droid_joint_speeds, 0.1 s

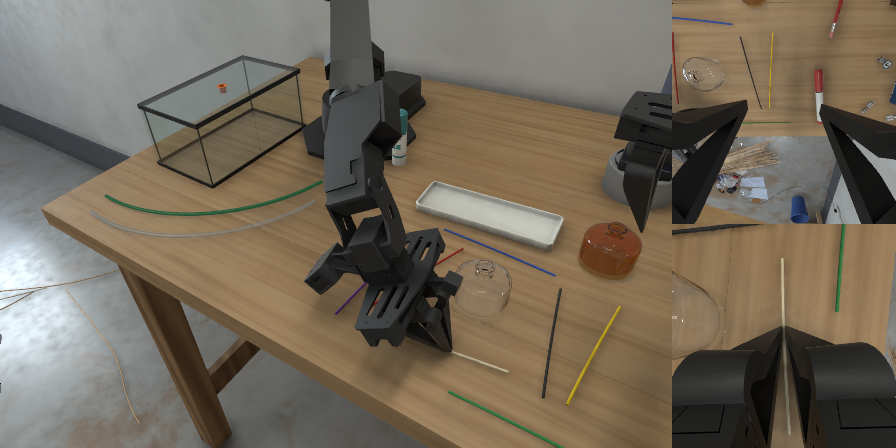R joints 34 31 92 33 51 95, 424 -124 12, -8 45 -89, 99 15 -2, 2. L joints 55 34 47 1 100 52, 348 48 186, -3 0 -100, 7 100 0, 66. Camera 751 -1 463, -61 -48 -63, -57 82 -7

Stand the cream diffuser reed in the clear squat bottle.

[0.00, 0.00, 0.00, 0.00, 0.00, 0.00, 1.00, 0.00, 0.00, 0.00, 0.00, 0.00, 0.00, 0.00]
